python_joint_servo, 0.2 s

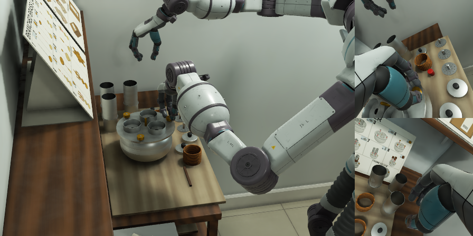R joints 77 53 -59 95 55 -69 34, 799 -325 275, -1 0 -100, 100 6 -1, 32, tips 21 31 153, 34 84 155, 9 84 154. L joints 60 23 -54 100 50 -72 3, 672 -77 157, 1 1 -100, -58 82 1, 10, tips 25 -43 153, 34 -74 154, 8 -74 154. Torso joints 539. Base. Camera 451 1608 1174, 10 -85 -52, -99 -12 1
right.servo_j([1.338, 0.933, -1.026, 1.651, 0.963, -1.210, 0.596])
right.gripper.move(0.032)
right.move_thumb(0.021, 0.031, 0.153)
right.move_index(0.034, 0.084, 0.155)
right.move_middle(0.009, 0.084, 0.154)
left.servo_j([1.053, 0.402, -0.943, 1.750, 0.864, -1.262, 0.050])
left.gripper.move(0.010)
left.move_thumb(0.025, -0.043, 0.153)
left.move_index(0.034, -0.074, 0.154)
left.move_middle(0.008, -0.074, 0.154)
torso.move(0.539)
base.move(0.000, 0.000, 0.000)

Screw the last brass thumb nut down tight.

right.servo_j([1.341, 0.932, -1.025, 1.650, 0.964, -1.212, 0.595])
left.servo_j([1.126, 0.394, -0.965, 1.599, 1.224, -1.262, -0.477])
left.gripper.move(0.013)
left.move_thumb(0.019, -0.040, 0.154)
left.move_index(0.034, -0.073, 0.154)
left.move_middle(0.009, -0.073, 0.154)
